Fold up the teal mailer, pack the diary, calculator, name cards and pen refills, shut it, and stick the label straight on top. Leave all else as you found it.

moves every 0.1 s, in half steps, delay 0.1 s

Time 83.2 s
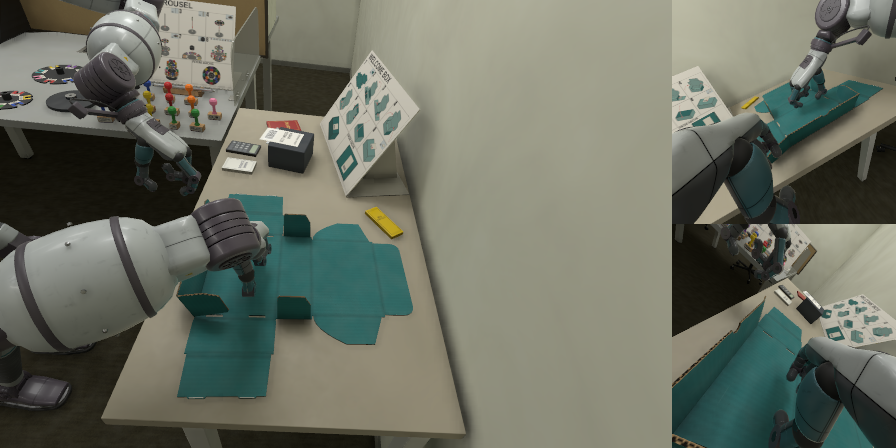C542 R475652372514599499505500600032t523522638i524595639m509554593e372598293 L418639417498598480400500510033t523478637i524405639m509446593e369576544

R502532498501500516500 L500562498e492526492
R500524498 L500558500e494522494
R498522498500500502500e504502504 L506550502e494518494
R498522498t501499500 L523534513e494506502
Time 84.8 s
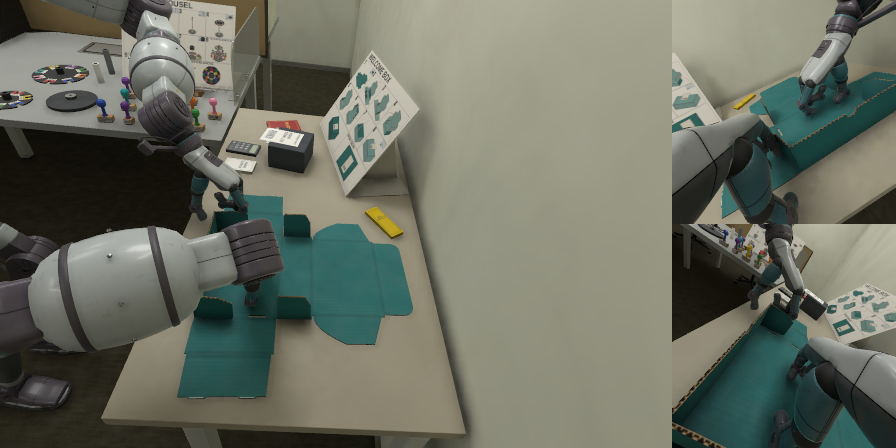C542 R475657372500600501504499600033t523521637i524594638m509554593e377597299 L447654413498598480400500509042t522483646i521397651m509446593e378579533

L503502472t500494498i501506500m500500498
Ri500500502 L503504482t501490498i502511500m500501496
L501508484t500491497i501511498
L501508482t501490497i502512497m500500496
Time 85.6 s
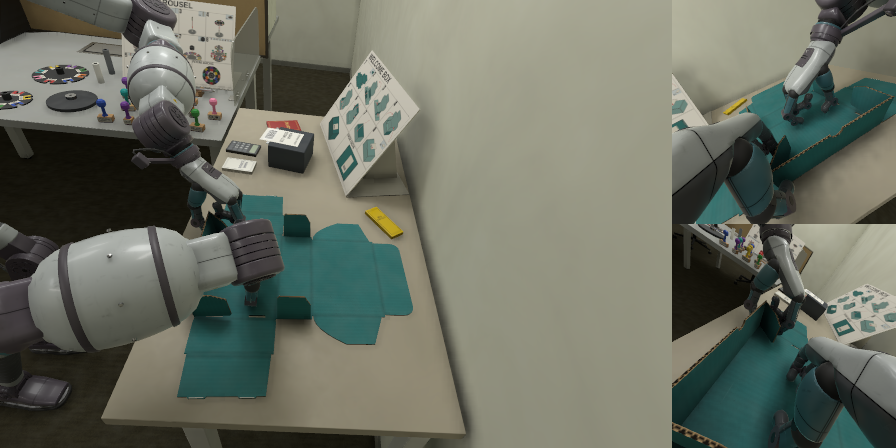C542 R475657372500600501504499600033t523521637i524594639m509554593e377597299 L448654403498598479400500509017t524468641i523415648m509447586e383583524

L505502484t500497493i499488497
Ri499501502 L505502482t501490494i499489501e511498486
Rt502500501 L503502482t501482496i498491509m500500501
L501502484t502481495i500503503m500500497
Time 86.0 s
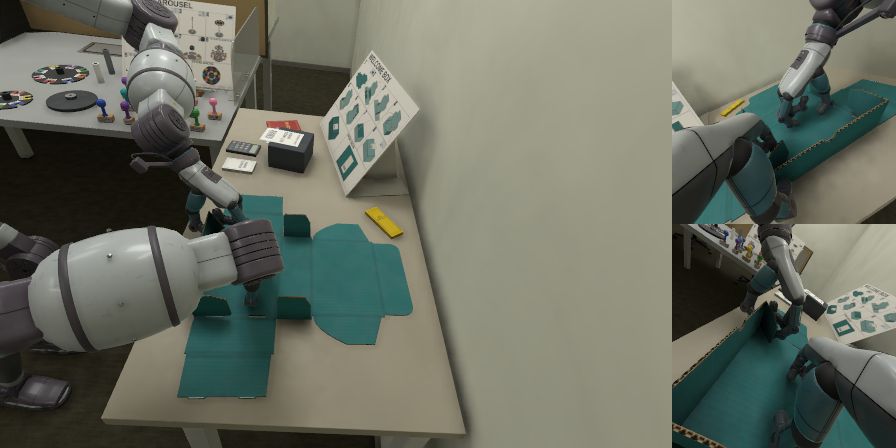C542 R475657372500600501504499600033t524521637i524594639m509554593e377597299 L448654400498598479400500509021t523467635i523406644m509446591e384583521

L499502486t503483495i500506502m500500496
L500500488t504482493i501510499m500500496
Ri499503501 L500500492t504482492i501510498m500500496
Lt504483493i501508498m500500496
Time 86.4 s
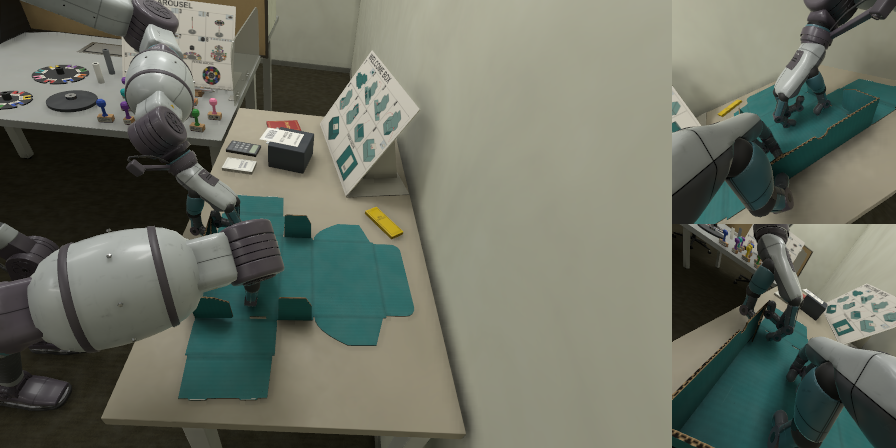C542 R475657371500600501504499600032t524521637i524593639m509554593e377597299 L447655398498598479400500510011t522458634i523410647m508444588e385584520

Lm500500496
Ri499504502 Li500501500m500500496
hold
Lm500500496
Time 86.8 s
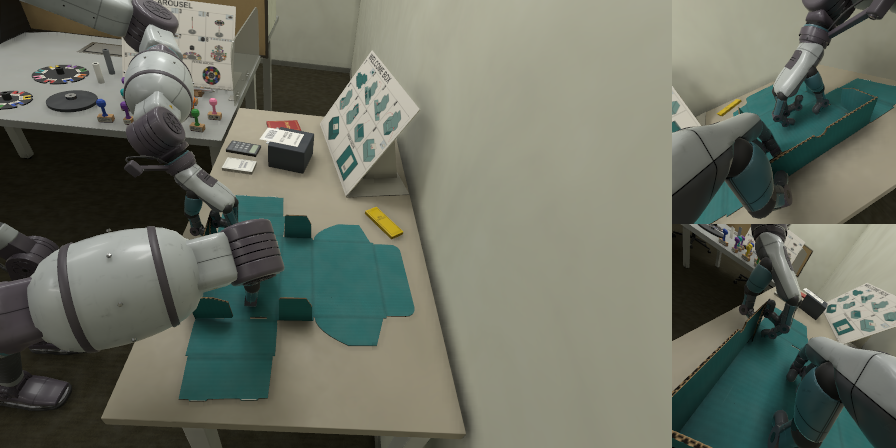C542 R475657371500600501505499600032t524521637i524593638m509554593e377597299 L446655398497598479400499510005t522455633i524418645m508441587e385584520

Rt501501501
Ri499505502
Lt504487494m500501498
Lt503493497i500498499m500502499
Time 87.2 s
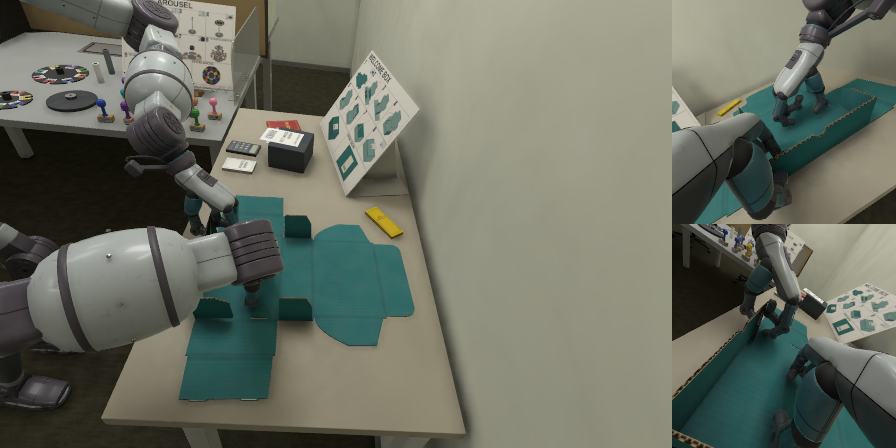C542 R475657371500600501505499600032t524522637i524594639m509554593e377597299 L446655398497598479400499510006t522455633i524418645m508440585e385584520

Rt501500501 Lt501508503i499492498m500502500
Ri499505502 Lt501521506i499487497m500503503
Lt500523506i499489497m500505507
Ri499505502 Lt499518503m500504508
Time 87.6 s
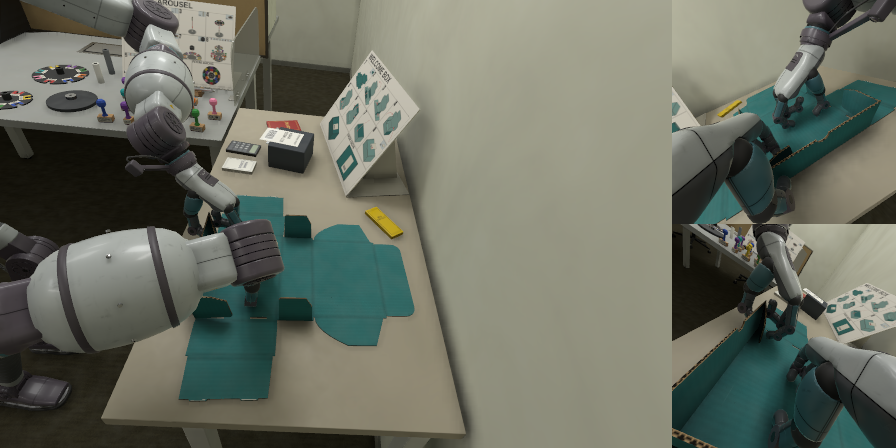C542 R475657371500600501505499600032t524522637i524594639m509554593e377597299 L447654397498598479400500510023t523468638i523408643m508442588e385584520

Ri499505502 Lt500508501
Lm501501503
hold
hold
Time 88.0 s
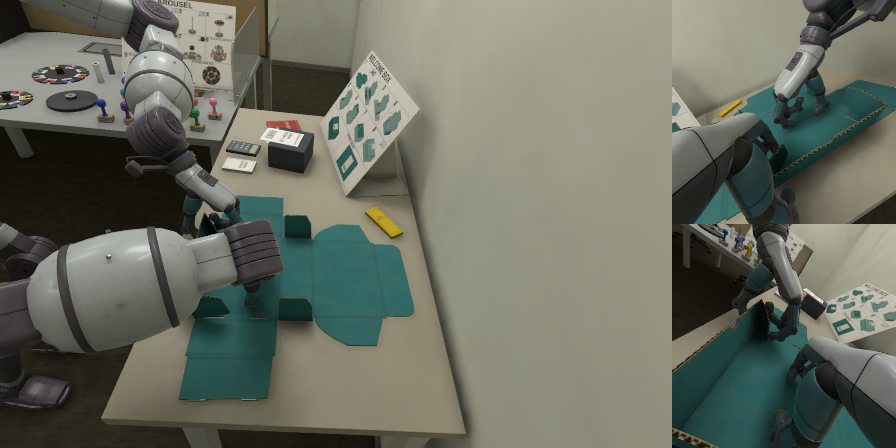C542 R475657371500600501504499600032t524522637i524594638m509554593e377597299 L447654397498598479400500509035t523480640i523404641m509446595e385584520

Rt501499501i499506502
Rt500499501 Lm500500499
L504502500
Lm499500499
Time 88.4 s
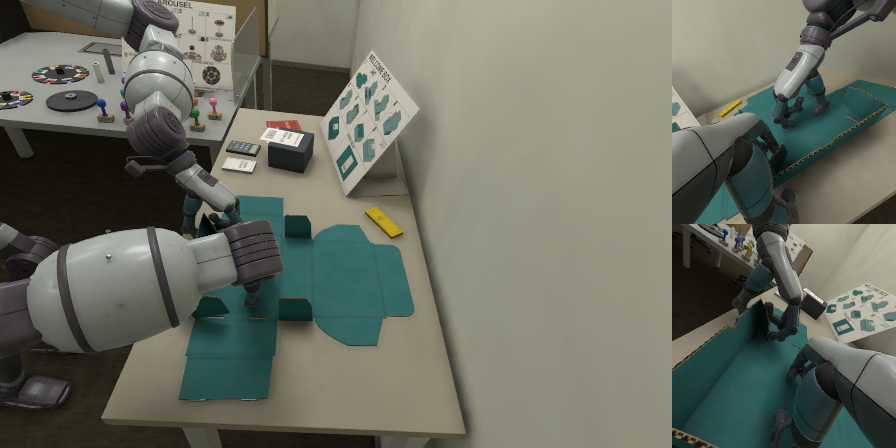C542 R475657371500600501504499600032t524522637i524594638m509554593e377597299 L447654397498598479400500509035t523480640i523404641m509446595e385584520

Rt500498501 L504502500m499500499
Rt499498501
Lm500500499
Lm500500499
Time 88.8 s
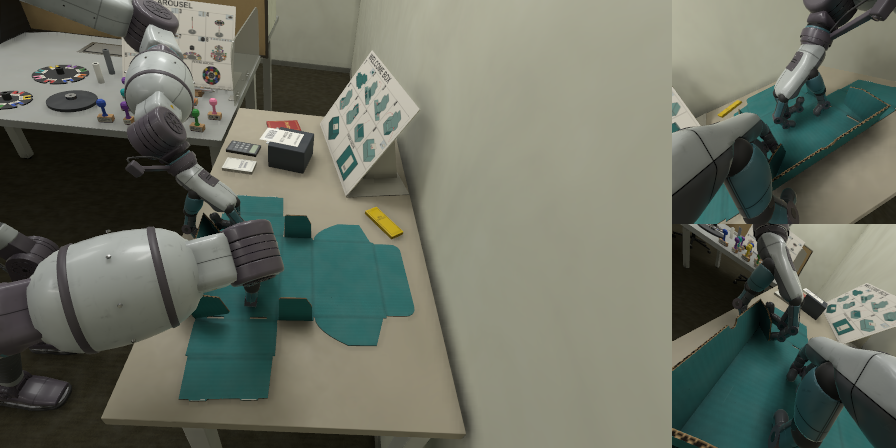C542 R475657371500600501505499600032t523522637i524594638m509554593e377597299 L448654397498598479400500509035t523480640i523404641m508446594e385584520

L496484500m500500499
Rt499498501 L488460500m500500499
L484440501e506472512
L484438501e510468512
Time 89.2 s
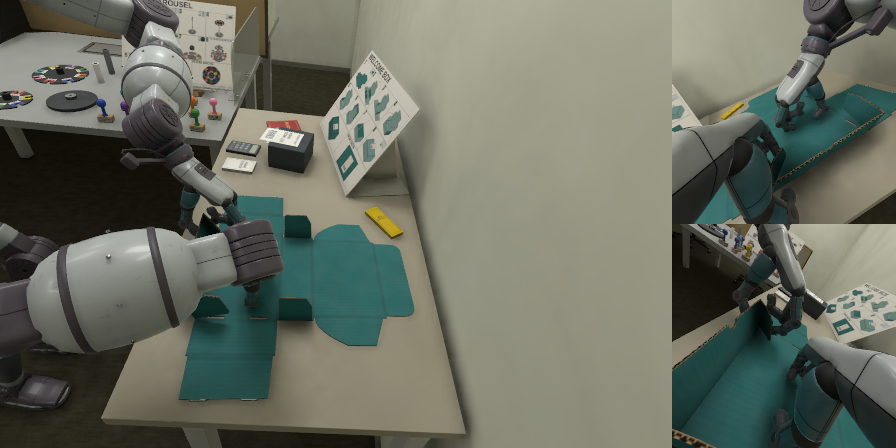C542 R475657371500600501505499600032t523522637i524594638m509554593e377597299 L446649397498598479400500509035t523480640i523404641m508446593e385583521

Rt498498501i499507502 L492432504500504500500e511462514
R498520502 L498432510502508500500t500499499i500500499e507460520
R498490496 L517446529502524496500e498450540
R498452488 L532478551504544496500t500499498i500501498e484444559
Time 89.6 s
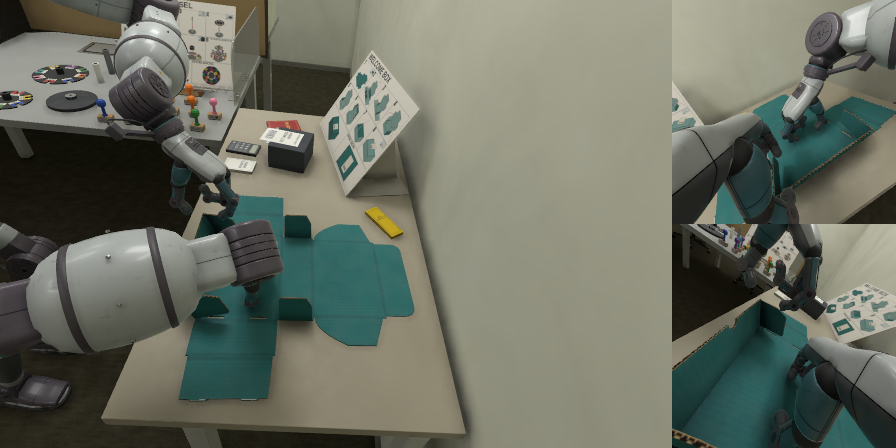C542 R475657371500600501505499600033t523522637i524595639m509554593e377597299 L444635398499598480401501513035t523480639i523404641m508446592e387576524

R501412482498498500500t501500500i500501500 L541498568506556494500e477440567
R503390480500496500500i501495499 L543496570504560492500e478434559
R499410466t502501499i501494498 L539502569504558492500t500500499e484436549
R498434448504498500500 L539504567504556492500
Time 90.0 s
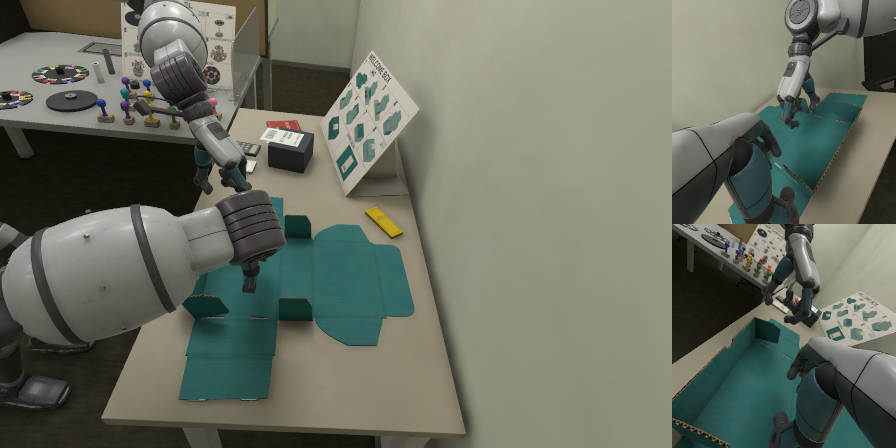C542 R475640368500600500503500600035t523521638i523598640m509554593e378592294 L451633412497599485414505550033t523479638i523405639m508446592e383564535

R497462432506498500500 L536504559502552492500t500499500i500501499e497436526
R495484424508496502500 L532504551500546490500t501496500i501504499m500500498e499446518
R493496418508498502500 L528504549498542488500t501499500i500501500m500500501
R493500418508498502500 L524508547497540486500t501500498i500500498m500500501
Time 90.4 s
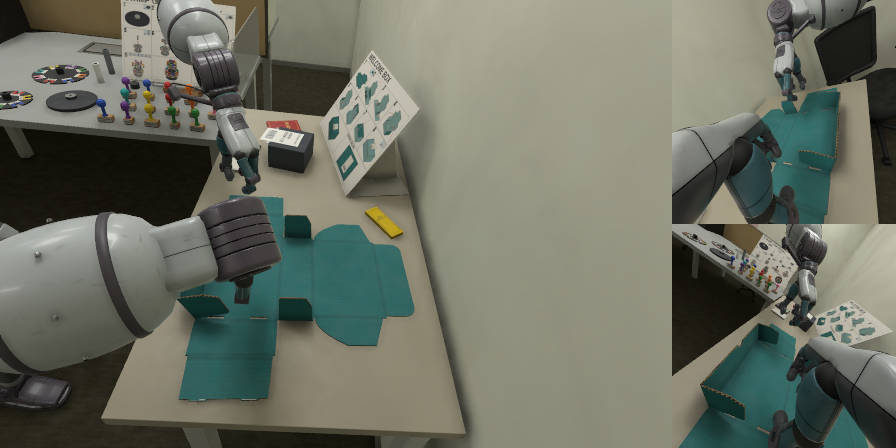C542 R474633354500600504501496600033t524521637i524595638m509554593e376588287 L458634423499599488437509577030t523477637i524407638m508446591e382551541

R493500418506498500500 L522508543495540486500t500501500i500499500e481528515
R495502418508498500500t500502497i500498497 L520510541495540486500t500496499i501504499m500500498e472562511
R493508410510496496500t500502500i500498500 L520514545495544484500t500498497i500502498m501500500e468588505
R492514402514496491500t500501499i500499499 L520514547495548482500t500498499i500502499m500500499e474580499
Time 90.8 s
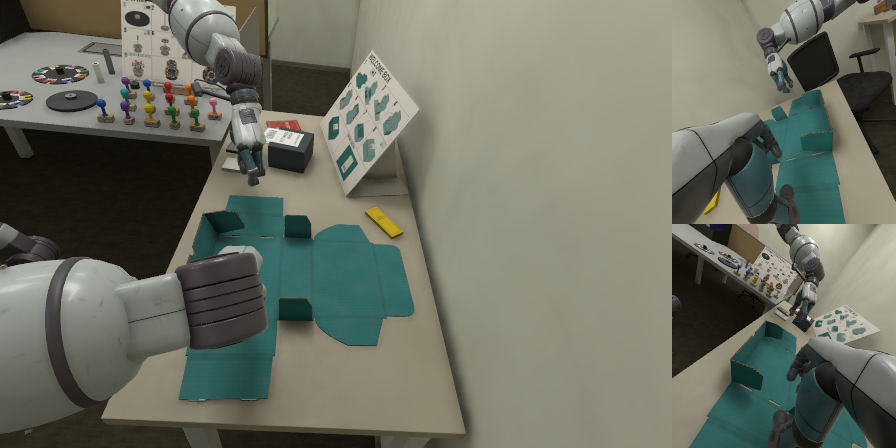C542 R473633337501599510499490599031t524523635i524593637m509554593e371587281 L462635432506599484463517591028t524475636i524409638m508446592e378556544

R490528404516498487500t501503498i501497498 L518526545497546482500t500502499i500498499m500500501
R491542412517498483500t500503500i500496499m500500499 L517538537497538482500t500501500
R492572440511500484500t500500499i500500499m500500501 L511566526499524484500t500497500i500503499m500500499
R497590470503502484500t500499500i500499499e472530499 L505584516501508486500t500500499i500500499m500500501
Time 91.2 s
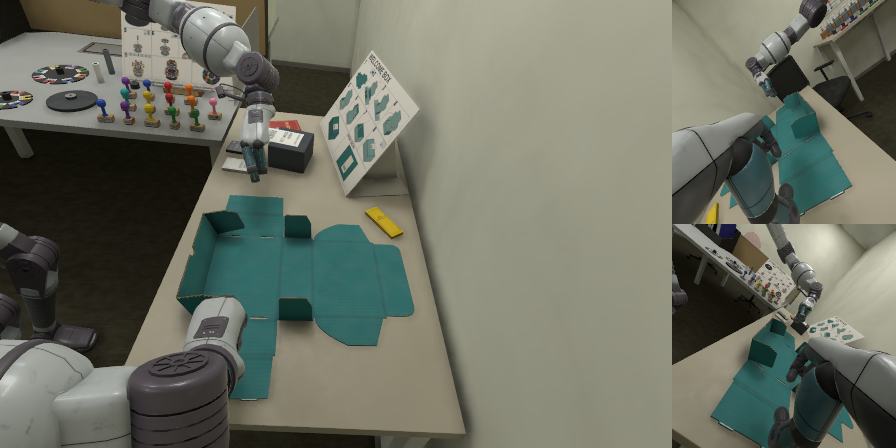C542 R472639319510597522496478598027t524525635i525590636m509554592e363588276 L466640440513597479493522597028t524476635i524408636m508446592e374569543

R500570494t501503498i501495498m500500498 L500564506502500490500t500501500m500500501
Rt500499499i500499500m500501500 L500526502t501496497i501504498m500500498
Rt500501499 Lt500499499i500501500m500499500
R498500500m500500501 L498500500m500500501
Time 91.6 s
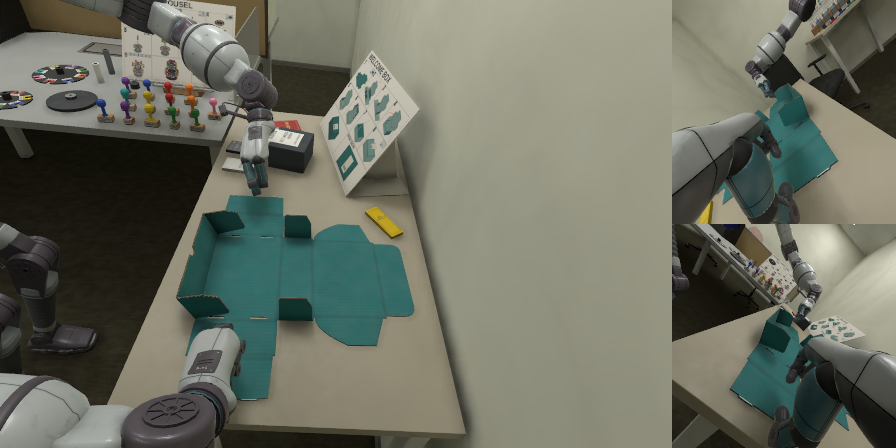C542 R472650317516596522495478597026t524525633i525588635m509555592e360593276 L466651441519596479496522597024t524473633i525411634m508446591e371576542

hold
Ri500501500 Lt500501500
hold
R502502502
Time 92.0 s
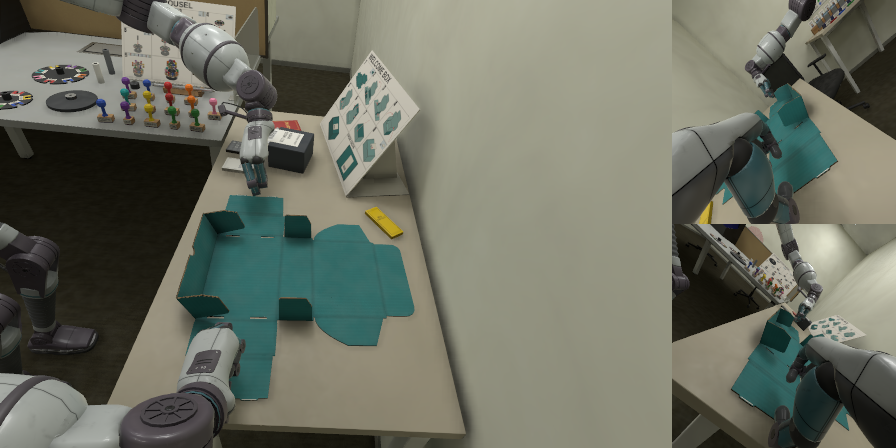C542 R472650317516596522495479598026t524526633i525590635m509554593e360593276 L466651441519596479496522598026t524474633i525410635m508446593e371576542

hold
hold
hold
R504518498501496514500 L502518498501502516500
R506534496499494528500 L504534498499504530500e534512455
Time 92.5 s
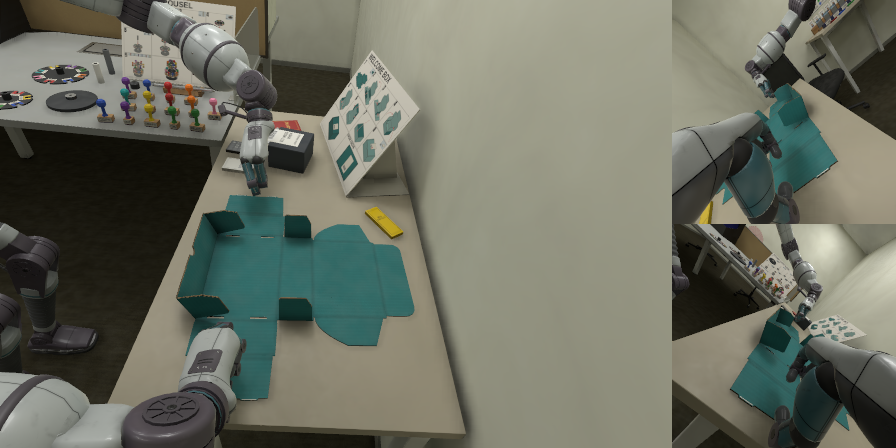C542 R472650317516596522495479598026t524526633i525590635m509554593e360593276 L466651441519596479496522598026t524474633i525410635m508446593e371576542

R508540500499494528500 L506540496499506528500e532514455
R506532500499496516500 L506532500499504516500e519510471
R498524500498498508500 L498524500
R496512498 L496514500502500502500
